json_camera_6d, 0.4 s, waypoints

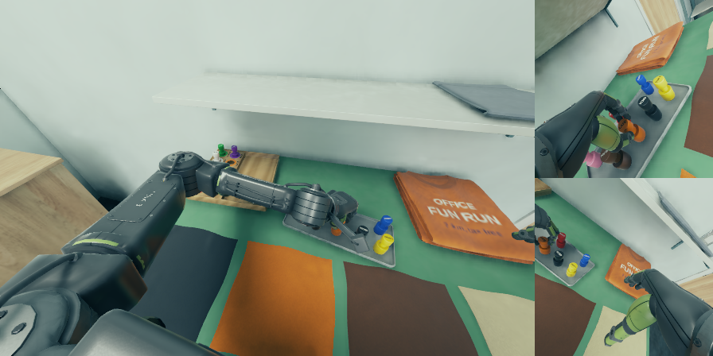R 440 140 275, 0 74 67, 31 -64 71, 96, tips 15 -12 123, 21 106 124, 4 106 125, -13 107 122, -28 104 102. L 212 126 516, 20 62 76, -78 57 -27, 20, tips 15 -28 124, 23 -62 125, 6 -64 125, -10 -43 56, -22 -42 51. Base. Head 18 42. Camera 512, 0 -74 -67
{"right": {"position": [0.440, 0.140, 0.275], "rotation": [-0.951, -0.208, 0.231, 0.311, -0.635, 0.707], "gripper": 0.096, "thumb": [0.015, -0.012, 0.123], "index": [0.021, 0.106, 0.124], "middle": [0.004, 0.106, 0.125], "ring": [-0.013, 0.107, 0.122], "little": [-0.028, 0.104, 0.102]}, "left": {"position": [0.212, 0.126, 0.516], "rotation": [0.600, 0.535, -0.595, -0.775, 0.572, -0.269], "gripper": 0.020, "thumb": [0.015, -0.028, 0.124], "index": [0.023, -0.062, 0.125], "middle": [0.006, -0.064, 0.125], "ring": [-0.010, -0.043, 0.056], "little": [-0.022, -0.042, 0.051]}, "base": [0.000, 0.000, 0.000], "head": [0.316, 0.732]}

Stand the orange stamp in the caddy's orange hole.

{"right": {"position": [0.440, 0.140, 0.275], "rotation": [-0.951, -0.207, 0.231, 0.311, -0.635, 0.707], "gripper": 0.096, "thumb": [0.015, -0.012, 0.123], "index": [0.021, 0.106, 0.124], "middle": [0.004, 0.106, 0.125], "ring": [-0.013, 0.107, 0.122], "little": [-0.028, 0.104, 0.102]}, "left": {"position": [0.209, 0.082, 0.478], "rotation": [0.600, 0.534, -0.595, -0.776, 0.571, -0.270], "gripper": 0.005, "thumb": [0.016, -0.041, 0.121], "index": [0.022, -0.056, 0.123], "middle": [0.006, -0.057, 0.122], "ring": [-0.010, -0.043, 0.056], "little": [-0.021, -0.042, 0.051]}, "base": [0.000, 0.000, 0.000], "head": [0.315, 0.732]}
